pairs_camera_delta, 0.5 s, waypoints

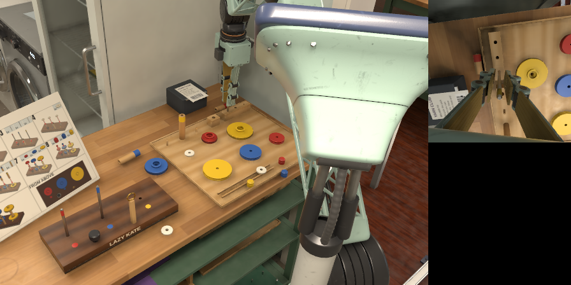R 55 -165 1699, -4 79 61, 42 57 -71, 22. Base. Camera 1012, 4 -79 -62

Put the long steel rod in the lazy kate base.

position x=+0 y=+10 z=+8 rotation rx=+0.4 ry=+0.2 rz=-0.1 | base forward=+0 left=+0 turn_left=+0.0
